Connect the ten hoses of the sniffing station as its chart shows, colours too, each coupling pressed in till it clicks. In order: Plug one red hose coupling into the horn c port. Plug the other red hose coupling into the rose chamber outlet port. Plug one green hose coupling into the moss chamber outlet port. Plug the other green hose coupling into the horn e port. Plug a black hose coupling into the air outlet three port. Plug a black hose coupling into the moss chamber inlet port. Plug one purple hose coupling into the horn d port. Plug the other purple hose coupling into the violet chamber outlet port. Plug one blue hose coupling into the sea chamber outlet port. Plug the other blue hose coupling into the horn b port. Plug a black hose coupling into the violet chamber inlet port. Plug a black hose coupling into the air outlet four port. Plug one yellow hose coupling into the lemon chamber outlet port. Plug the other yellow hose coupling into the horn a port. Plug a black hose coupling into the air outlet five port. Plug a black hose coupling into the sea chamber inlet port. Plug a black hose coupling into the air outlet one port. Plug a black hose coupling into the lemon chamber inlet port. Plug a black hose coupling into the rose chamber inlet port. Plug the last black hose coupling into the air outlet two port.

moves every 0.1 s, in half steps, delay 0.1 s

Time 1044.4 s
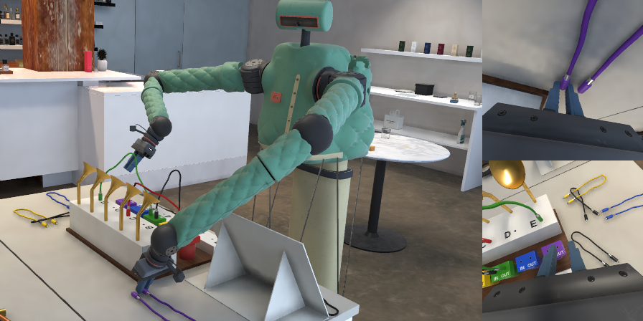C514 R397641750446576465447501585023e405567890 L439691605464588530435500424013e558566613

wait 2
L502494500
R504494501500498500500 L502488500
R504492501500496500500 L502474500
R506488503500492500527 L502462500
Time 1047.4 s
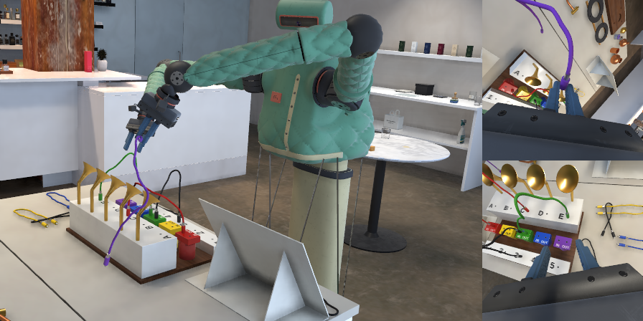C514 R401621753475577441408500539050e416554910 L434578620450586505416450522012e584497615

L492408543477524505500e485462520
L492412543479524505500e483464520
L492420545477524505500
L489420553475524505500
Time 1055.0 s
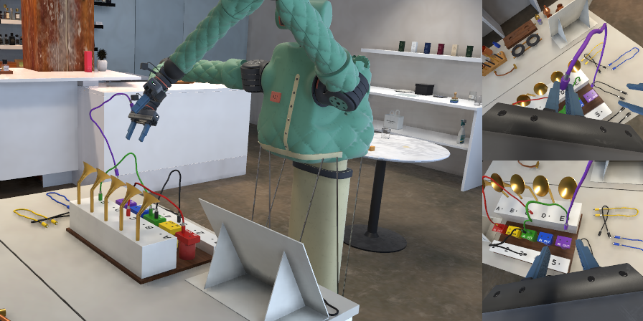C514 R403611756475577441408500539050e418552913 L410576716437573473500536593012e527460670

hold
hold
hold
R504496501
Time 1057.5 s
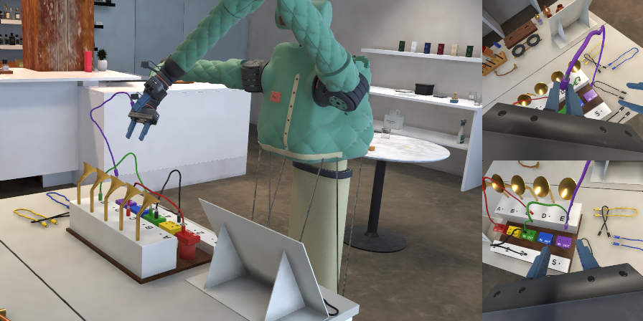C514 R403610756475577441408500539050e419551914 L411574716437573473501536593012e529459670

L514476500
L514476502
L514476502
L512478502
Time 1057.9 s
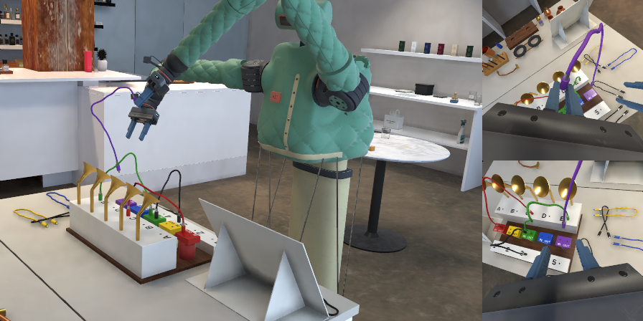C514 R403610756475577441408500539050e419551914 L413569716437573473501536593012e532456670

L510482501
L506488501
L504492499
Le489504507
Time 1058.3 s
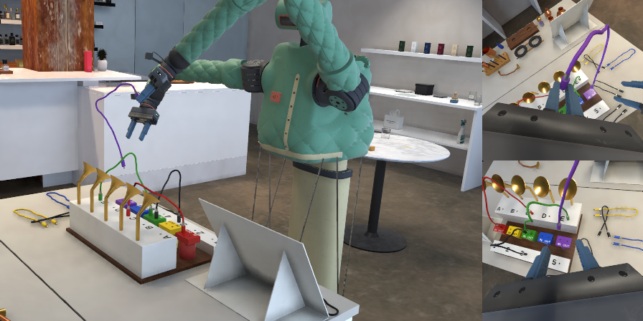C514 R403610756475577441408500539050e419551914 L414566716437573473501536593012e534455670

hold
hold
hold
hold
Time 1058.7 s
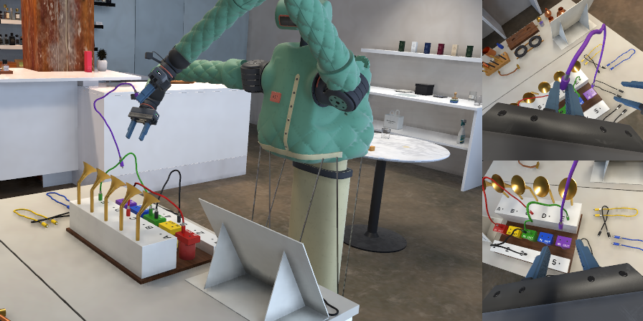C514 R403610756475577441408500539050e419551914 L414566716437573473501536593012e535454671

L506498499
hold
hold
hold
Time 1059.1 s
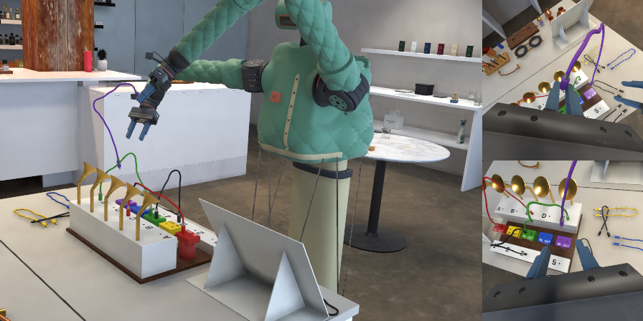C514 R403610756475577441408500539050e419551914 L414566716437573473501536593012e535454671

hold
hold
hold
hold
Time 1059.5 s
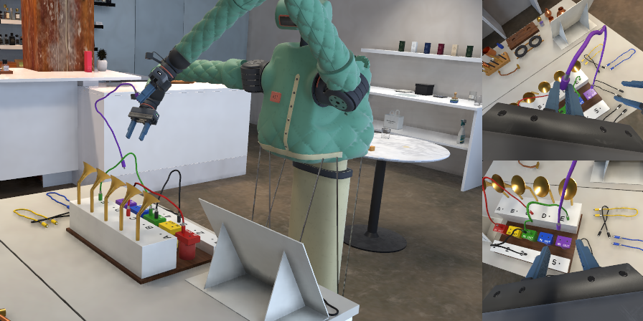C514 R403610756475577441408500539050e419551914 L414566716437573473501536593012e535454671

hold
hold
hold
hold
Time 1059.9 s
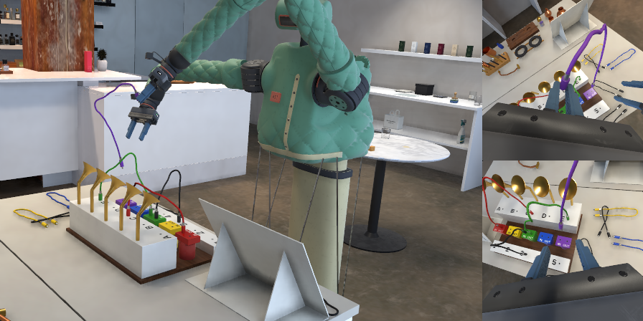C514 R403610756475577441408500539050e419551914 L414566716437573473501536593012e535454671

hold
hold
hold
hold
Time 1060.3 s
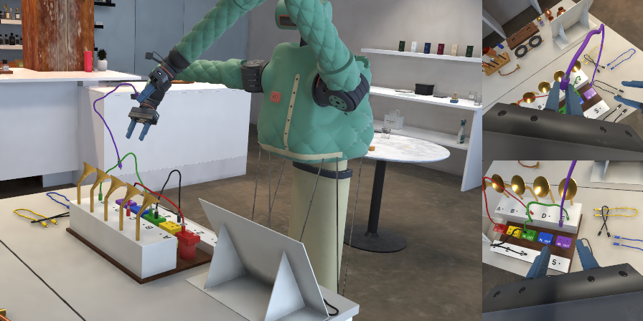C514 R403610756475577441408500539050e419551914 L414566716437573473501536593012e535454671

hold
hold
hold
hold
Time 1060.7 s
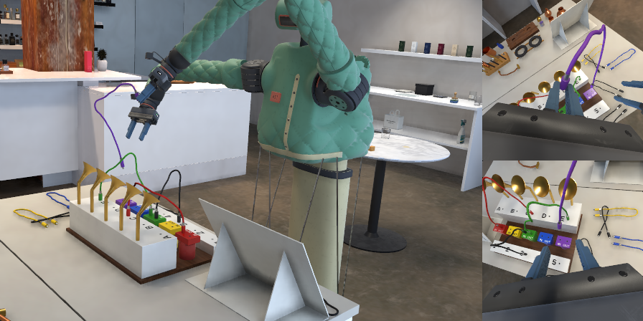C514 R403610756475577441408500539050e419551914 L414566716437573473501536593012e535454671

hold
hold
hold
hold
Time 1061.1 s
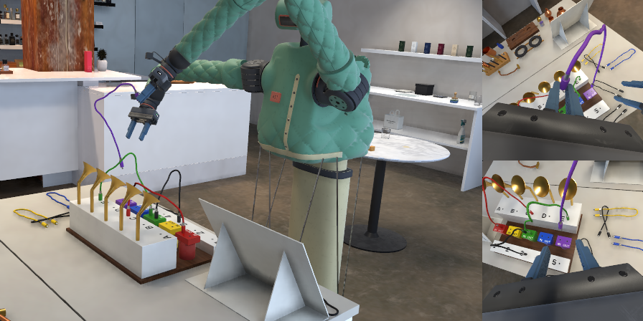C514 R403610756475577441408500539050e419551914 L414566716437573473501536593012e535454671

hold
hold
hold
hold
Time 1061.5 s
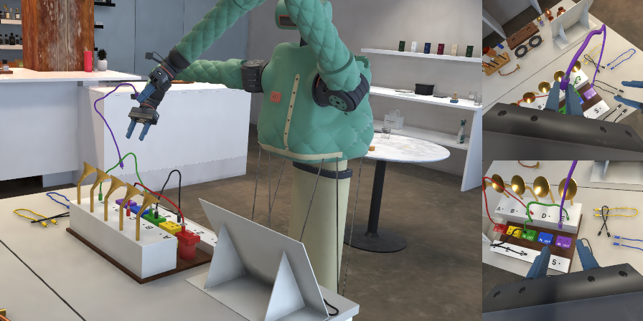C514 R403610756475577441408500539050e419551914 L414566716437573473501536593012e535454671

hold
R503502496
R501508492498500498500
R498518486499500494500
R495528481499498490500
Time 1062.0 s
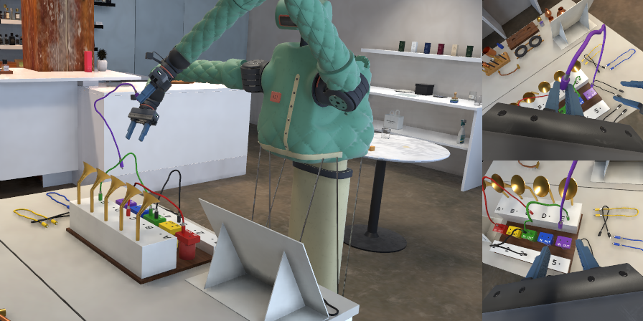C514 R403611756476577441408501539050e418552913 L414566716437573473501536593012e535454671

R494540471498498488500
R491550464496500485500
R491554460498500484500
R489548462498500486500
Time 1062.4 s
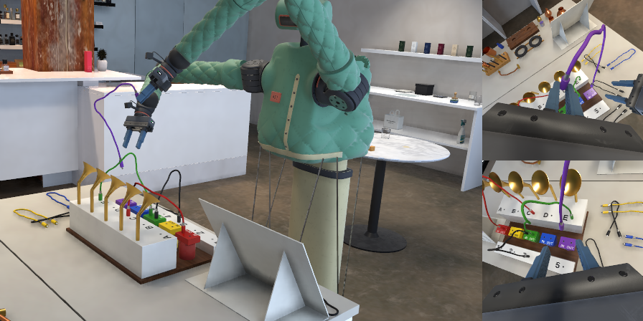C514 R401620750483578439408510538050e414555907 L414566716437573473500536593012e535454671

R489540460498498488500
R489530462497500492500
R489520462499500494500e474512456
R489512464e474508452
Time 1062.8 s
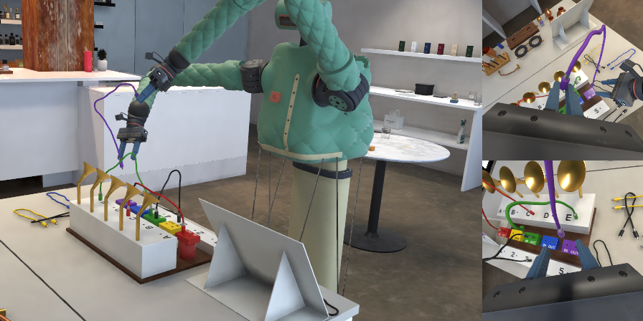C514 R398629742491578438409519537050e409559899 L414566716437573473500536593012e535454671

R490504468
R495502475
R498500486
R499498492
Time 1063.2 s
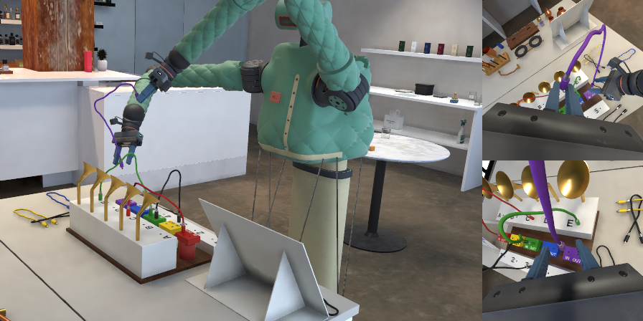C514 R395631736492578438409520537050e405560893 L414566716437573473501536593012e535454671

R501496496
hold
hold
hold
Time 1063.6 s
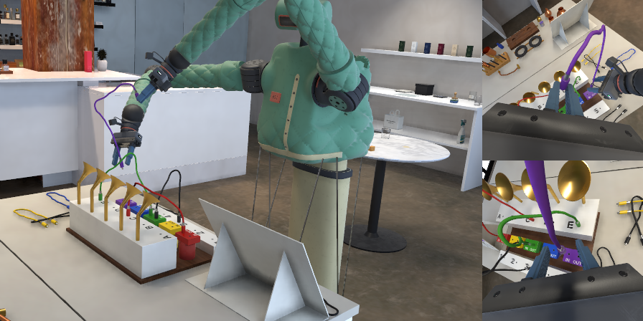C514 R395631734492578438409520537050e405560891 L414566716437573473501536593012e535454671

hold
hold
hold
hold
R504496501500500500460
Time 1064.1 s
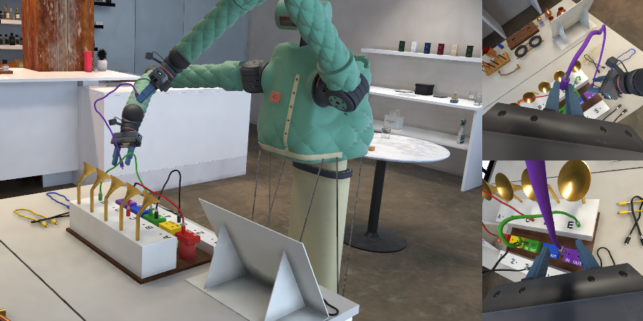C514 R395631734492578438409520537050e405560891 L414566716437573473500536593012e535454671

R504496501500500500460
R504496501500500500460
R504498501500500500473
hold
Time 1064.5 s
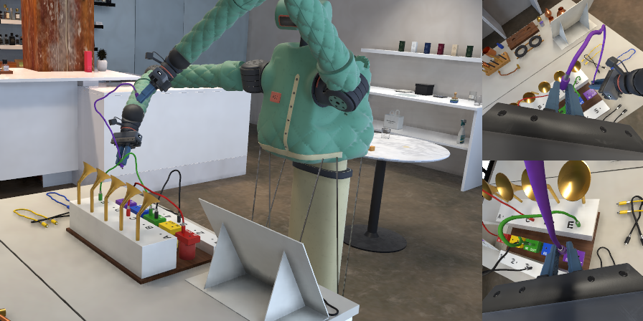C514 R395631734492578438409520537013e405560892 L414566716437573473501536593012e535454671

hold
R502496498
hold
hold
hold
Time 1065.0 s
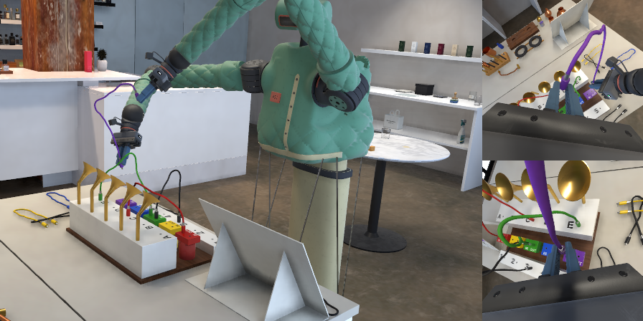C514 R395631734492578438409520537012e405560891 L414566716437573473501536593012e535454671

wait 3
R504490503502498502500 L508504503
R505482505503498505500 L509512507502498500500
R507466509505496509500 L514526514506496501500
R508452513509496511500 L519538521510494501500
R508436517512494516500 L527554526512492504500
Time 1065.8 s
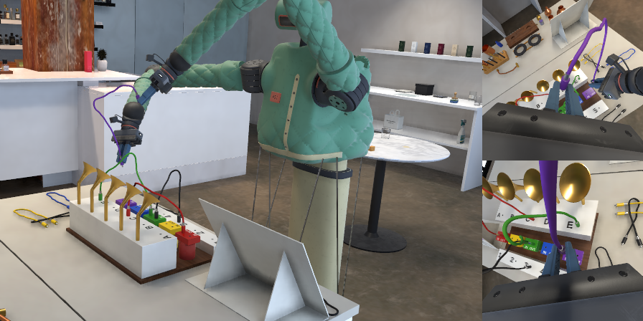C514 R395628735490579439408516536012e405559892 L415569717437573473499534594012e533455670

R509422521515490520500 L532566533514488504500e451548491
R511410524517488523500 L535578537516488504500e442560494
R511406526519488523500 L535582541516486504500
R508408527519490521500 L537586541516486502500
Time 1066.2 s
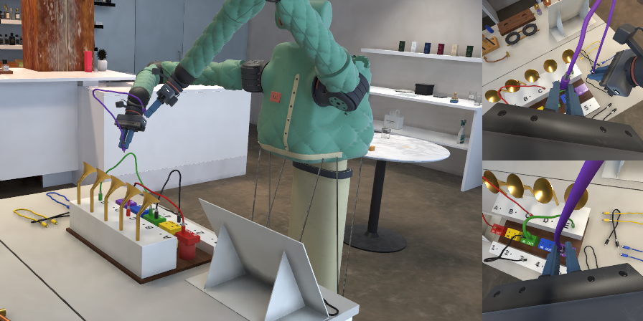C514 R396614740483583446405501531012e406554894 L420583724437574475491525596012e526463668

R508406527519490521500 L538588544518486502500
R511408526521488521500 L539586542518486504500
R513406526521488521500e493468489 L539584540516486504500e443584492
R511406524522488519500 L533576537514488502500e448578497
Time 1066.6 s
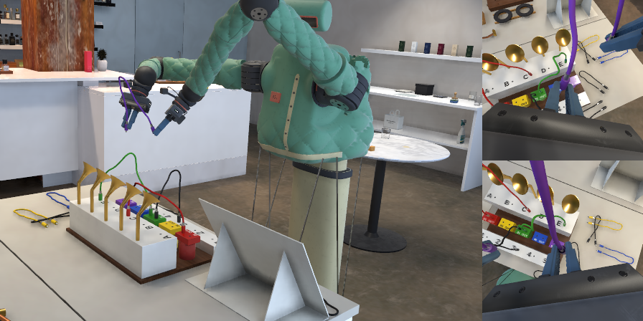C514 R397595746474586456404483522012e406549895 L427601732438575478481513597012e516478664

R511412524520488517500 L530566534514490502538e456574496
R509428519518490515500 L526556530512492502500
R506438517514494512500 L523548523510492501500
R505460511509496507500 L516532514506494501500
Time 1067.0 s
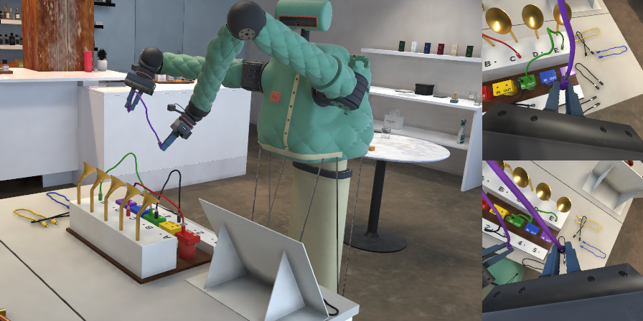C514 R399578751466588466406468511012e405542893 L433616740439577480473503596014e507492663

R505474505505496505500 L511518510504496501500
R506486503 L507506505
hold
L504498501
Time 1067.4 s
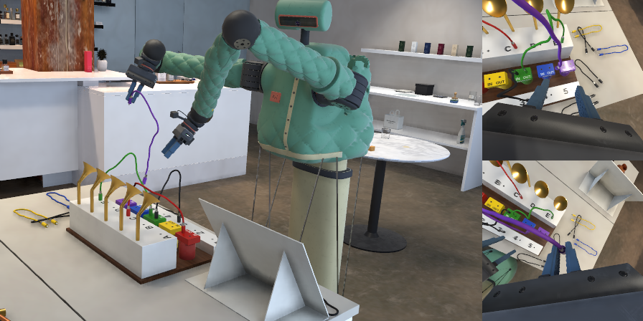C514 R399573752464588469407464507012e405541892 L435621742439577481470500595050e505498663

R504496499
hold
hold
hold
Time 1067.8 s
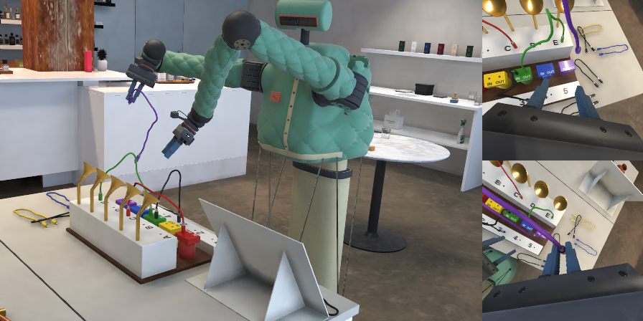C514 R399572752464588469407464507012e405541892 L435621742439577481470500595050e505498663

hold
hold
hold
hold
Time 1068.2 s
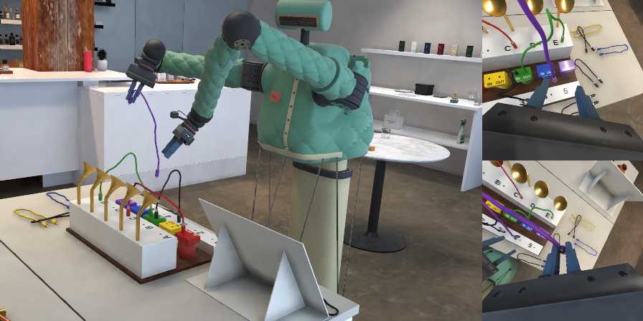C514 R399572752464588469407464507012e405541892 L435621742439577481470500595050e505498663

hold
hold
hold
hold
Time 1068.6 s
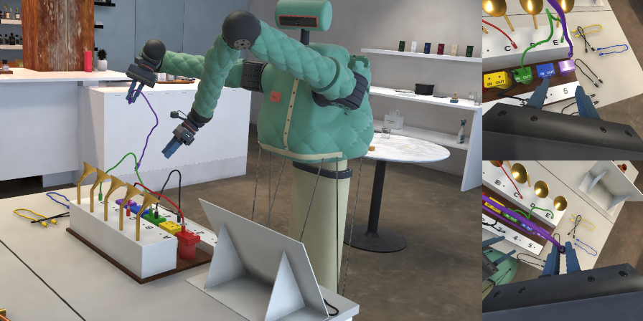C514 R399572752464588469407464507012e405541892 L435621742439577481470500595050e505498663

hold
hold
hold
hold
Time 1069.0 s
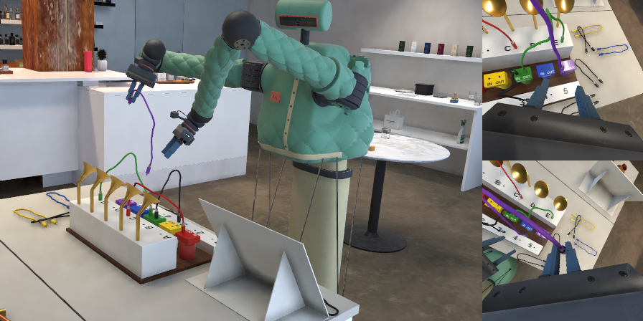C514 R399572752464588469407464507012e405541892 L435621742439577481470500595050e505498663

hold
hold
hold
hold
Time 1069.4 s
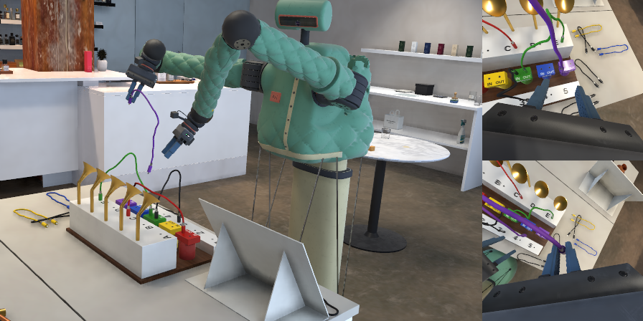C514 R399572752464588469407464507012e405541892 L435621742439577481470500595050e505498663

hold
hold
hold
hold
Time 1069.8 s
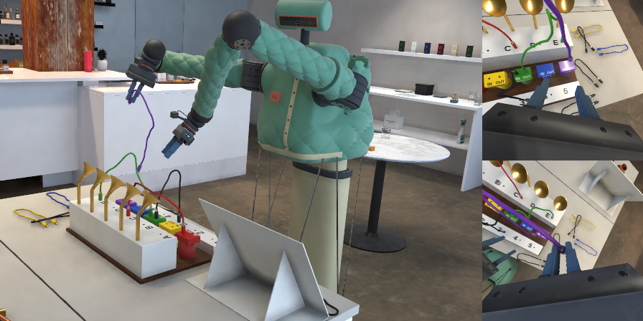C514 R399572752464588469407464507012e405541892 L435621742439577481470500595050e505498663

hold
hold
hold
hold
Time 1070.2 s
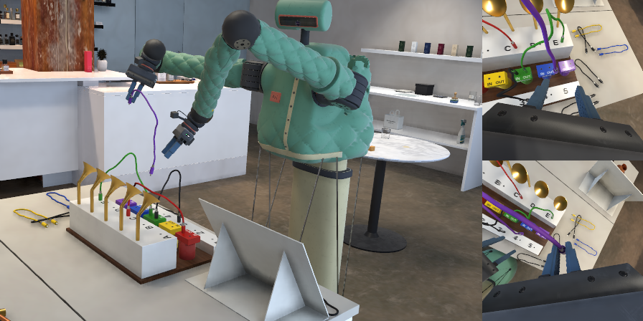C514 R399572752464588469407464507012e405541892 L435621742439577481470500595050e505498663

hold
hold
hold
hold
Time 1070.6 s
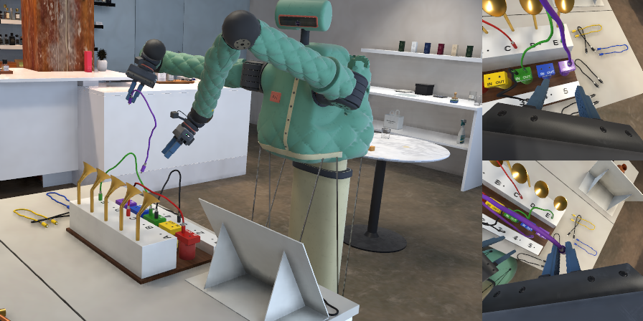C514 R399572752464588469407464507012e405541892 L435621742439577481470500595050e505498663

hold
hold
hold
hold
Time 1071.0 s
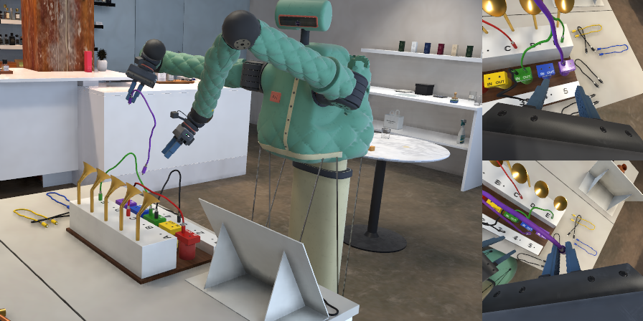C514 R399572752464588469407464507012e405541892 L435621742439577481470500595050e505498663

hold
hold
hold
hold
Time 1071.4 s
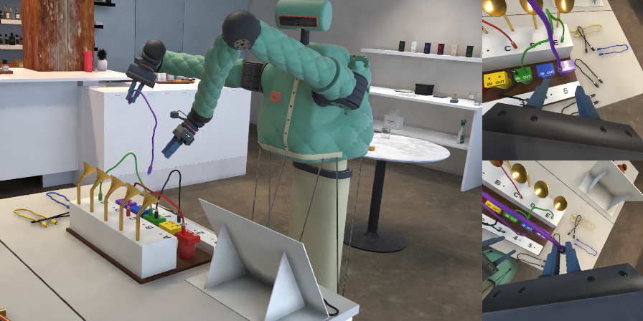C514 R399572752464588469407464507012e405541892 L435621742439577481470500595050e505498663

hold
hold
hold
hold
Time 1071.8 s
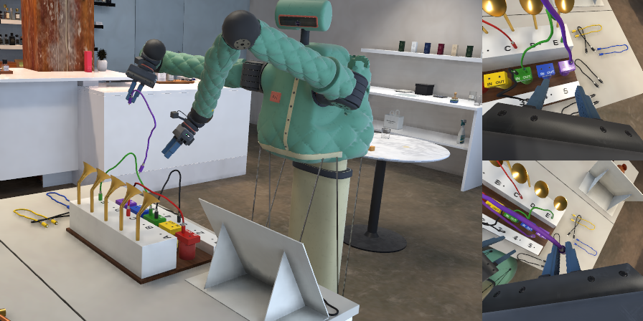C514 R399572752464588469407464507012e405541892 L435621742439577481470500595050e505498663

hold
hold
hold
hold
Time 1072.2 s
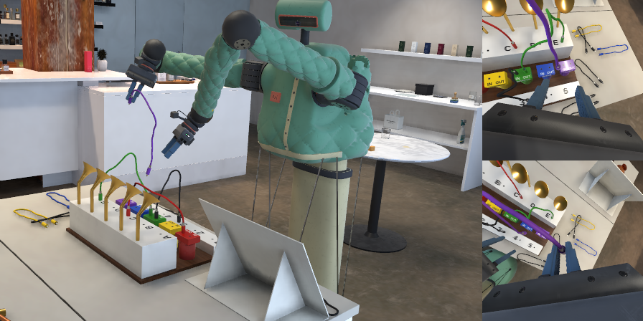C514 R399572752464588469407464507012e405541892 L435621742439577481470500595050e505498663

hold
hold
hold
hold
